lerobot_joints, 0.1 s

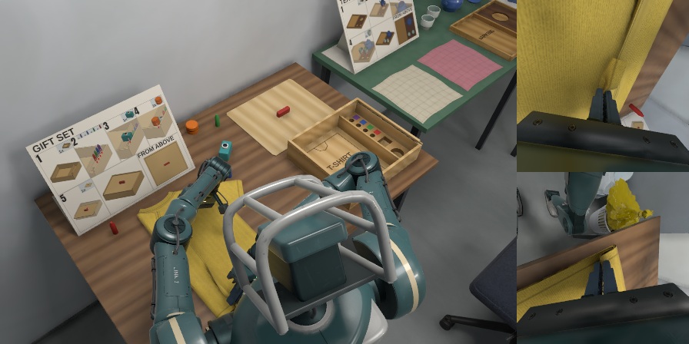R joints 81 29 -108 127 -108 41 -93, 257 48 30, -14 58 -80, -20 78 60, 4. L joints 84 -11 -111 37 78 -102 59, 554 81 26, -2 61 -79, -18 78 60, 3. Torso joints 320. Base. Camera -240 226 1172, 58 -29 -76, -44 -90 1
{"right_j1.pos": 81.3, "right_j2.pos": 29.0, "right_j3.pos": -107.6, "right_j4.pos": 127.4, "right_j5.pos": -108.3, "right_j6.pos": 40.9, "right_j7.pos": -92.9, "right_grip.pos": 4, "left_j1.pos": 83.6, "left_j2.pos": -10.8, "left_j3.pos": -111.2, "left_j4.pos": 37.1, "left_j5.pos": 78.3, "left_j6.pos": -102.2, "left_j7.pos": 59.3, "left_grip.pos": 3, "t1.pos": 319.7, "forward.pos": 0.0, "left.pos": 0.0, "turn_left.pos": 0.0}

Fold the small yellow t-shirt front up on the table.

{"right_j1.pos": 81.2, "right_j2.pos": 28.6, "right_j3.pos": -107.5, "right_j4.pos": 127.1, "right_j5.pos": -108.4, "right_j6.pos": 41.0, "right_j7.pos": -92.7, "right_grip.pos": 3, "left_j1.pos": 83.7, "left_j2.pos": -10.6, "left_j3.pos": -111.2, "left_j4.pos": 37.4, "left_j5.pos": 78.3, "left_j6.pos": -102.2, "left_j7.pos": 59.4, "left_grip.pos": 3, "t1.pos": 319.7, "forward.pos": -0.1, "left.pos": -0.1, "turn_left.pos": 0.0}
